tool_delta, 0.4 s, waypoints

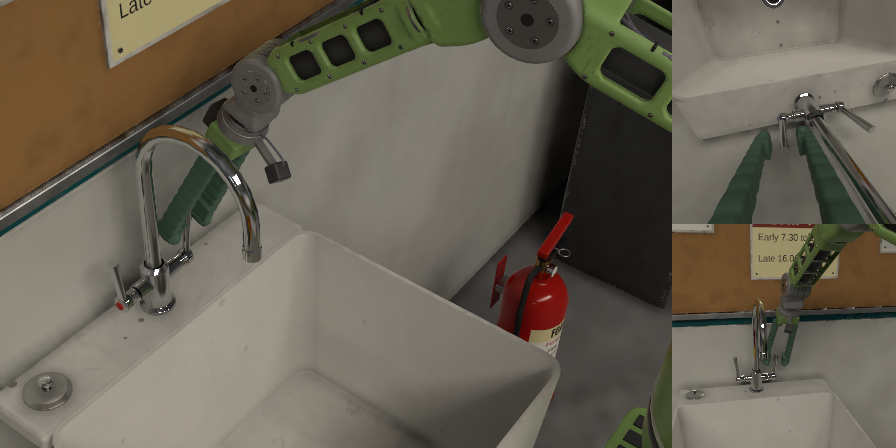R -188 1030 1202, -40 90 17, -60 -12 -79, 44. Camera 2008, 2 65 76, 100 -3 0

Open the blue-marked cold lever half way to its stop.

R500500500500500500464
